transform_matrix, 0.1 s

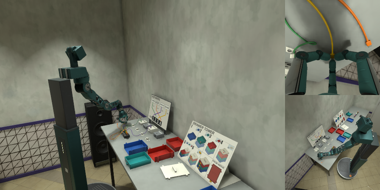R 601 95 19, 27 4 -96, 35 93 14, 11, tips 0 -15 136, 13 7 136, -10 6 135. Base. Camera -775 -1511 825, 71 67 -23, 68 -73 -6
matrix: -0.897 0.348 0.274 0.601 0.372 0.927 0.042 0.095 -0.239 0.139 -0.961 0.019; gripper: 0.011; thumb: 0.000 -0.015 0.136; index: 0.013 0.007 0.136; middle: -0.010 0.006 0.135
base: 0.000 0.000 0.000

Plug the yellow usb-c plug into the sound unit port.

matrix: -0.897 0.348 0.273 0.601 0.372 0.927 0.042 0.095 -0.239 0.139 -0.961 0.034; gripper: 0.008; thumb: 0.000 -0.014 0.135; index: 0.011 0.006 0.135; middle: -0.011 0.006 0.135
